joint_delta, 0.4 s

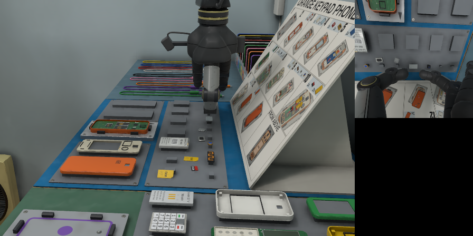R joints 18 66 27 72 -29 49 -76, 883 -26 38, 0 5 -100, 1 100 5, 24, tips 0 -25 158, 30 125 157, 0 22 160, -30 119 162. Torso joints 574. Camera 866 -776 293, -7 93 -35, 100 7 0

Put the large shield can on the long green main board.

R498507498496499496500500t500500500i500500500m500500500r500506494
